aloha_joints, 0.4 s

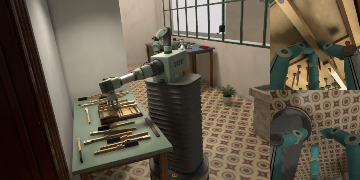R joints 111 69 -98 126 -116 116 -40, 370 -330 221, 0 0 -100, -53 -85 0, 32, tips 0 -24 147, 20 12 147, -21 12 146. L joints 73 71 -89 122 -130 91 -11, 386 345 43, 5 -5 -100, 81 -58 7, 7, tips 0 15 146, 6 -8 143, -6 -8 144. Torso joints 350. Base. Camera -959 1522 771, 64 -70 -31, -76 -64 -12
[1.275, 1.246, -1.547, 2.135, -2.276, 1.590, -0.184, 0.05, 0.000, 0.015, 0.146, 0.006, -0.008, 0.143, -0.006, -0.008, 0.144, 1.943, 1.200, -1.716, 2.198, -2.027, 2.031, -0.699, 0.22, 0.000, -0.024, 0.147, 0.020, 0.012, 0.147, -0.021, 0.012, 0.146, 0.350, 0.000, 0.000, 0.000]

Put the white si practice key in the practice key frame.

[1.275, 1.246, -1.547, 2.134, -2.276, 1.590, -0.184, 0.11, 0.000, 0.020, 0.146, 0.010, -0.010, 0.143, -0.010, -0.010, 0.144, 1.943, 1.200, -1.716, 2.197, -2.027, 2.031, -0.699, 0.22, 0.000, -0.024, 0.146, 0.021, 0.012, 0.147, -0.021, 0.012, 0.147, 0.350, 0.000, 0.000, 0.000]
